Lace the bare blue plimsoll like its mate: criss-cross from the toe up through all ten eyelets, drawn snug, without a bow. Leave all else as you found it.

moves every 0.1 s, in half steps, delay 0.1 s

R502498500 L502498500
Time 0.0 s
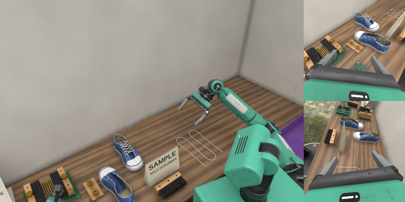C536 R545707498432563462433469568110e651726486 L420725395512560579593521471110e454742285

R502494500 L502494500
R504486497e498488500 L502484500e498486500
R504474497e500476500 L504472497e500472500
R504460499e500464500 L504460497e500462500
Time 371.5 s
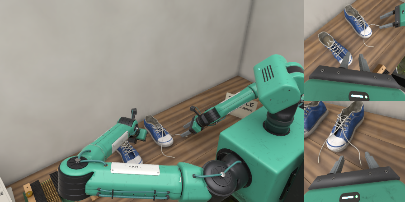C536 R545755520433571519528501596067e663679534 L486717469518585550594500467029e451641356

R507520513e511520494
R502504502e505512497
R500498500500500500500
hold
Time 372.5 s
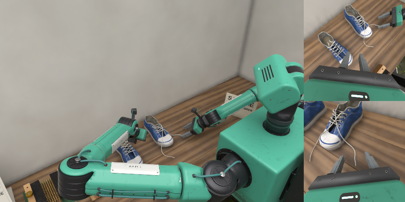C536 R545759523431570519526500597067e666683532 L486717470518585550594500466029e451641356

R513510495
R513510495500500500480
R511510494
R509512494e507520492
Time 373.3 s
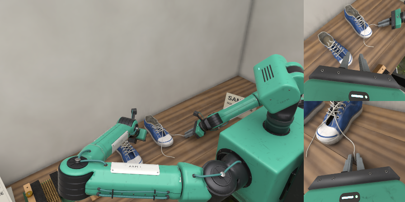C536 R549764521431570518526500597013e671690529 L486717470518585550594500466029e451641356

hold
hold
R502500498500500500487
hold
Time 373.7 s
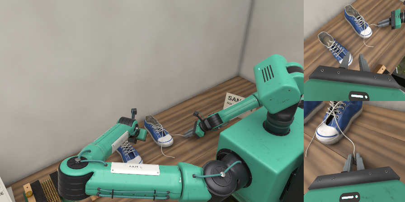C536 R549764521431570518525500597011e671690529 L486717470518585550594500466029e451641357

hold
hold
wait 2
R500476500
R498448498500498500500
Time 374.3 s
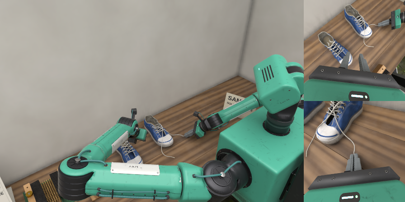C536 R549764521431570518525500597001e671690529 L486717470518585550594500466029e451641356

R484420491498490502500e493446518
R472404481499480504500e484428522 L502494500500502500500
R465398479499474506500e478420521 L501480506505510497500
R462396475499472506500e473412520 L501464514511518492500
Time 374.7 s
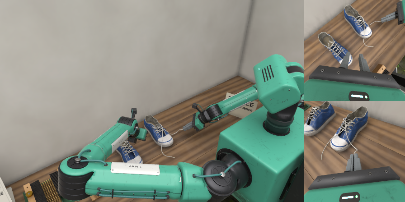C536 R544746519427568511515501599001e670680532 L486716470519584550594500465029e451641357

R462398473499472506500e469404517 L502452520512522489500
R460396474499472506500e458398513 L503444524514526489500
R455402473499472506500e452390506 L505444523516528488500
R453406469499470506500e440382498 L507446523516528488503
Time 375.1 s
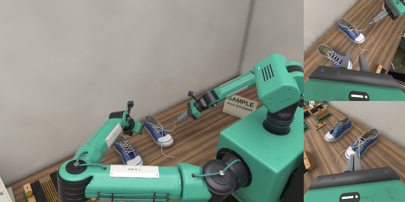C536 R535724514424564495494502600001e664659536 L486706475535577553586497449029e450643355

R448410468499472506500e442412494 L509448525516526488500
R444414465499472506500e457474499 L512452526514526489503
R438422460497470507500e458524505 L518458529514528489500
R436426456497470507500e448540505 L523460532516528487505
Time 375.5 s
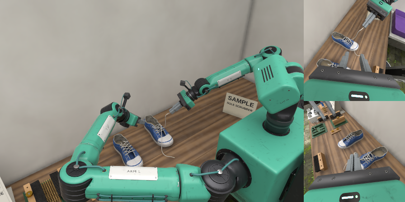C536 R523705507424561478473501596001e653642536 L487695481552567552573496432035e450647358

R431430453497470507500 L527464531516526487500
R431434453499472506500 L529468531516526488504
R443446461499476506500 L527472529514526491500
R461460471499484506500 L526476525512522491500
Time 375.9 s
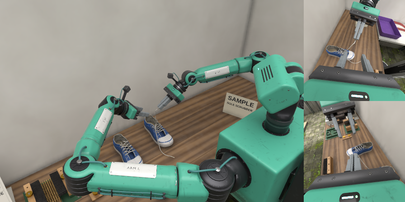C536 R507691498428558461452501588001e640649536 L493688488568556547557498418044e449652367

R483478485499492504500 L517484515509512494500
R497492495 L509492504504504497500
hold
hold
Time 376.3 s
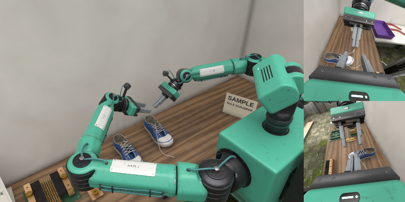C536 R503687495429556456447500585001e634651535 L495686491574551543550500414044e449655373

hold
hold
hold
hold
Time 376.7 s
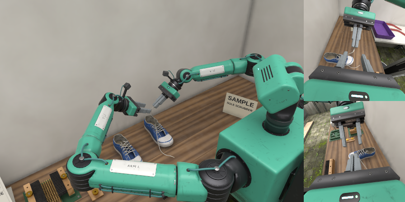C536 R503687495429556456447500585001e634652535 L495686491574551543551500414044e449655373

hold
hold
hold
hold
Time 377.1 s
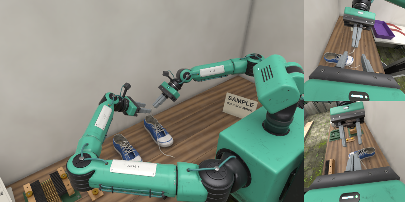C536 R503687495429556456447500585001e634652535 L495686491574551543551500414044e449655373

hold
L516506507500500500495
L528514517500500500490
L533518522
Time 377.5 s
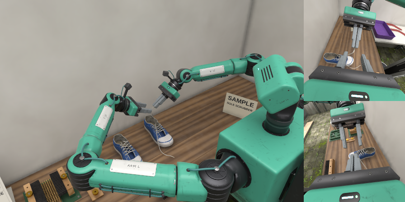C536 R503687495429556456447500585001e634652535 L497687492574551543551500414035e449655374

L531516520
L520510510
hold
hold
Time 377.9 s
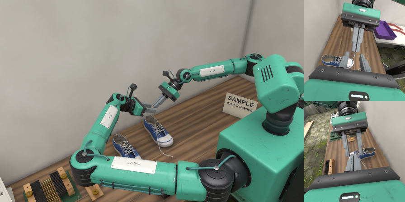C536 R503687495429556456447500585001e634652535 L502690495574551543550500414034e450656378

L502498498500500500466
hold
hold
hold
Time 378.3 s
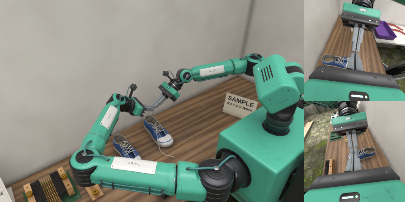C536 R503687495429556456447500585001e634651535 L502690495574551543550500414001e450656378

hold
hold
hold
R506498501500500500513
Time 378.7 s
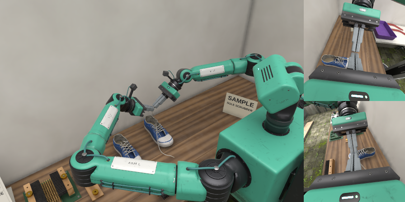C536 R503687495429556456447500585001e634652535 L502690495574551543550500414001e450656378

R509498504500500500520
R516496509
R522496510
R516498507
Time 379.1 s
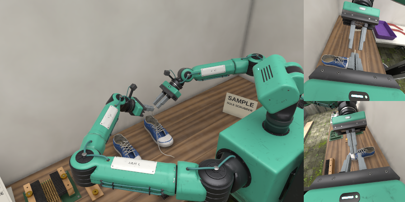C536 R505687497429556456448500585021e636652536 L502690495574551543550500414001e450656378

R507498503
hold
R502498498
hold
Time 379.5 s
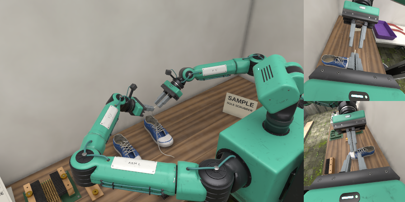C536 R506687497429556456447500585021e637652536 L502690495574551543550500414001e450656378

hold
R509512514502500498500 L492516500500498502500e501498504
R515528534505500493500 L480540500501498504500e499512504
R521546553506500491500 L468564503501498506500e501530504
R526558566508500488500 L458582505501496506500e501534506
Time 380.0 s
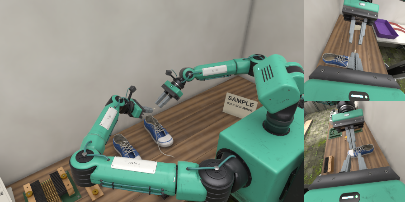C536 R508690501431558457447500585021e639653536 L500694495573552544551501414001e450657378

R528564574507500486500 L456588505502494508500
R528564576507500486500 L456588505502494508500
R527566572509500486500 L457588509502496508500
R521570571511500485496e487510499 L462590516502496508500
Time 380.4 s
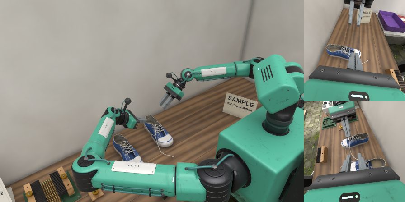C536 R513704517437567460447501585021e641658536 L490713497569555547554504416001e450665378

R507576564512500481500 L476590532502494510500
R491580557516500476493 L489584547502492512500
R474584542517500474500 L509568563502492512500e521524569
R459584529519502474496 L527554572502492512500
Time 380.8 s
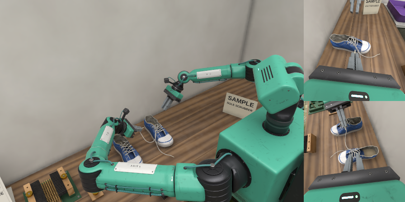C536 R515721531447578466447501585012e635660536 L484733503564558550557509418001e453674385

R451580518519502474500 L533542571502492510500
R449574513517500474494 L529538561502494508500
R458558507514500479500 L522532548501496506500
R472540504511502485500 L515524534501496506500
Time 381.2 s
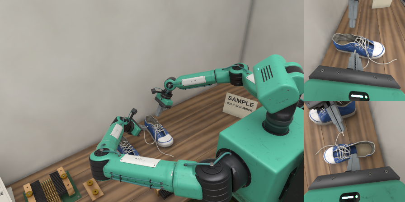C536 R505739537465591477447501585000e612664529 L490744519557562554560514421001e458678400

R486518503507502492500 L510512518
hold
hold
hold
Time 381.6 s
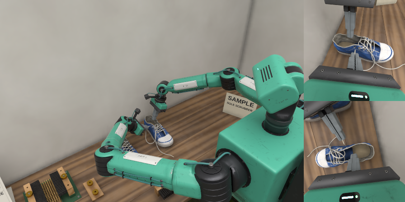C536 R501745538471594482447501585000e604666525 L492748524555563555560516422001e461680405

hold
hold
hold
hold
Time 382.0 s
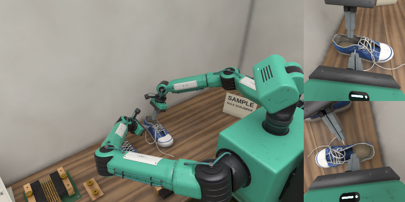C536 R500745537471594482448500585000e604666525 L492748523555563556560516422001e461680405

hold
hold
hold
hold
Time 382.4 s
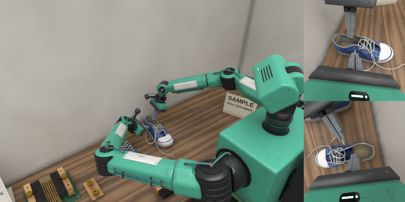C536 R500744537471594482448500585000e604666525 L492748523555563556560516422001e460680405

hold
hold
L505498503498500502500
L508498507497498505500
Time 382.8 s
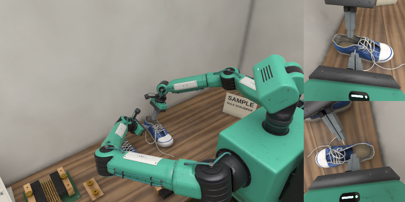C536 R500744537471594482448500585000e604666525 L492748523555563556560516422001e460680405

L510498508
L509498506
L507500505500500502500
L507500505
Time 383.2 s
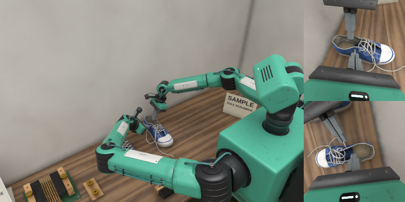C536 R501745537471594482448500585000e604666525 L493748525553565555561516422001e461679407

L509500504502500498500
L511502506505502495500
L511502506507502492500
L510500508508502490500
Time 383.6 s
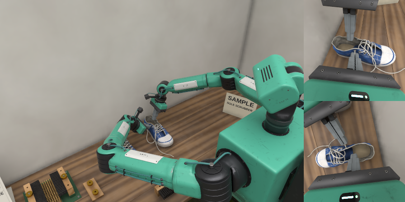C536 R501744537471594482448500585000e604666525 L495749526554563556561517422001e462681408

L509500506507502492500
L507500503503500495500
L504498501502500498500
L504498499
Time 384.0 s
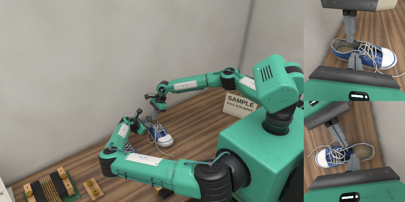C536 R500745537471594482448500585000e604665525 L496749528558557558561517422001e463686408

hold
hold
hold
hold
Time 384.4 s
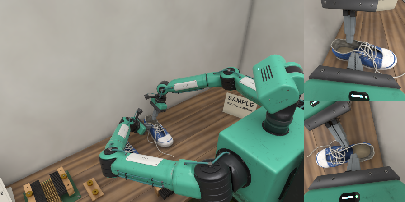C536 R501744537471594482448500585000e604665525 L497749528559557558561517422001e464686408

hold
hold
hold
hold
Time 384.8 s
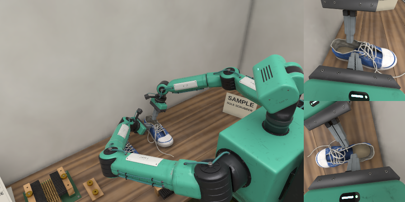C536 R501745537471594482448500585000e604666525 L497749528559557558561517422001e464686408

hold
hold
R498504498506498491500
R492512500512498481500
R491520496516498476500
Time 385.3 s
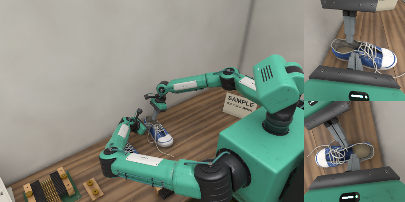C536 R500745538474595483447501585000e602665524 L497749528558557558561517422001e464686408

R498524492517498476500
R507518486513500483500
R514508481506500491500
R518502478
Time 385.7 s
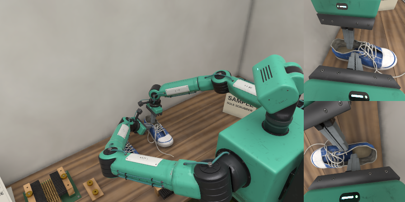C536 R499750536490599493446500584000e591665518 L496749528559557558561517422001e464686408

R518498478502500500512
R511498485
hold
hold
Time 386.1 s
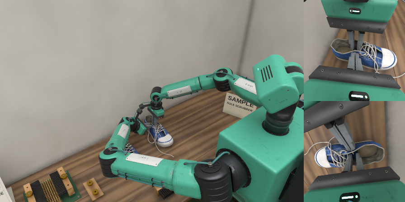C536 R502750532491599495446500584012e593663519 L497749528558557558561517422001e464686408

R502498498498500502500 L502498500
R494500493491500514500
R487500488484500524500
R492500489489500517500
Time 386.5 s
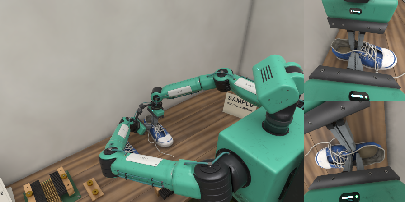C536 R501751531487599492446500584012e595664520 L496749528559557558561517422001e464686408

hold
hold
R502498498500500502488
hold
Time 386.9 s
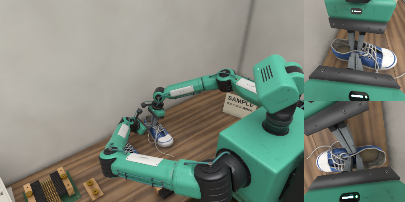C536 R500751530480597487446500584012e598666522 L497749528559557558561517422001e464686408

hold
hold
hold
hold
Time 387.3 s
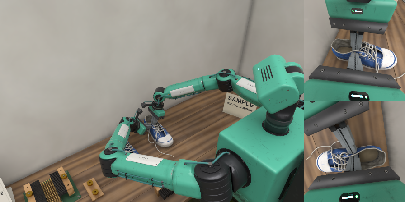C536 R500751530479597487446500584001e598666522 L497749528558557558561517422001e464686408

hold
hold
hold
hold
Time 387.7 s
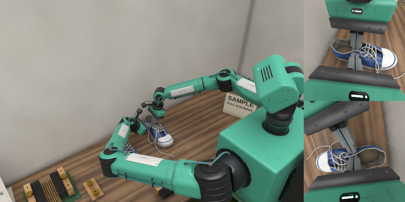C536 R500751530479597487446500584001e598666522 L497749528558557558561517422001e464686408

hold
hold
hold
hold
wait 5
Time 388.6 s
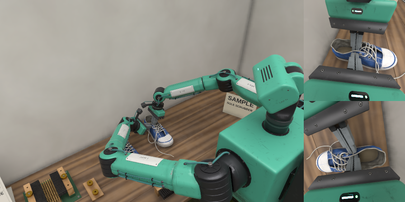C536 R500751530479597487446500584001e598666522 L497749528558557558561517422001e464686408

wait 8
L502498498500500500511
hold
hold
R502496500500500500500
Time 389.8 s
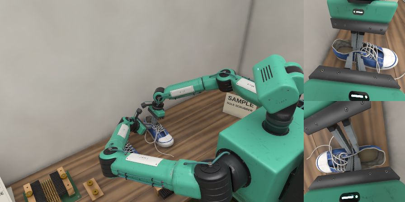C536 R500751530480597487446500584001e598666522 L496749528558557558561517423012e464686408

hold
R507496503505500493500 L494494489500504500500
R511496506511500483500 L477486480498506500500
R512496508516502476500 L454480467493510497500
